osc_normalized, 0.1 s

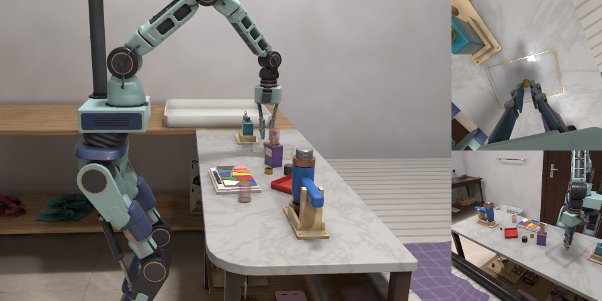R 544 84 75, 0 -1 -100, 95 -30 0, 18. Base. Camera 229 -1731 537, 8 96 -28, 100 -8 2

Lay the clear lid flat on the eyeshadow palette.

[0.002, 0.004, -0.017, 0.000, 0.000, 0.000, 0.40, 0.000, 0.000, 0.000]
